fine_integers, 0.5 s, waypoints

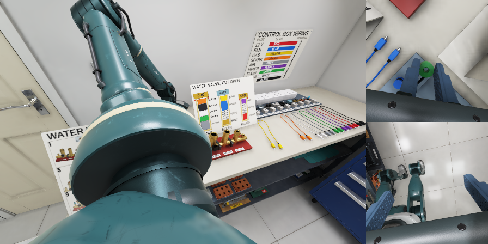R 308 -280 368, 0 0 -100, 0 -100 0, 110. L 184 550 96, 13 -24 -96, -87 -50 0, 22. Base. Head 71 38. Camera 57 82 533, 26 74 -62, 95 -33 0
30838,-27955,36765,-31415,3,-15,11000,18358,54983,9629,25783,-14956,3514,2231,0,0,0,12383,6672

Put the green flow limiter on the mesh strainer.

30851,-27965,36794,-31406,3,-7,11000,29321,48640,14865,25648,-15018,3447,1420,-2,-4,1,12375,6672
